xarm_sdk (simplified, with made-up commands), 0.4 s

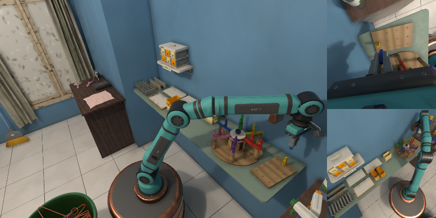R 871 -62 1042, 0 0 -100, -81 -58 0, 9. Base. Camera 455 -783 1718, -22 81 -55, 98 19 -11
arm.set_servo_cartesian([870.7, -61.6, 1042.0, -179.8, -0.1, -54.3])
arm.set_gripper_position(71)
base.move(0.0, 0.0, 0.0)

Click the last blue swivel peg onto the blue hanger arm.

arm.set_servo_cartesian([758.6, -8.1, 1071.3, -179.9, 0.2, -53.8])
arm.set_gripper_position(1)
base.move(0.1, -0.1, 0.0)
